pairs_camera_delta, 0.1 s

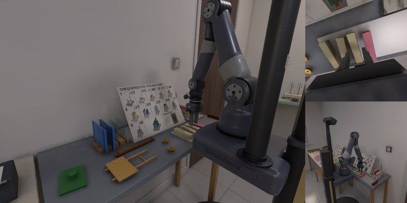R 239 122 838, 0 97 25, 75 -17 64, 37. Base. Camera 385, 0 -97 -25

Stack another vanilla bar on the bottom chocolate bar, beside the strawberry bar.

position x=-2 y=+16 z=+4 rotation rx=-0.1 ry=+0.6 rz=+0.1 grip=-4 | base forward=+0 left=+0 turn_left=+0.0
